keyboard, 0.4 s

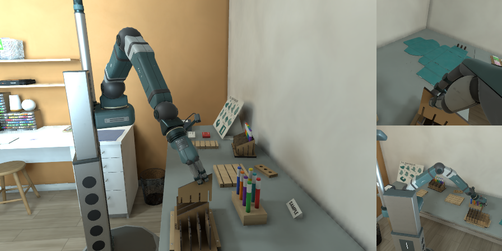R 37 331 635, 43 90 3, 9 -1 -100, 0, tips 15 41 124, 21 55 125, 4 55 125. Base. Camera 534, -1 26 97, 100 2 0

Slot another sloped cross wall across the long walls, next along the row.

> a5 f14 s9
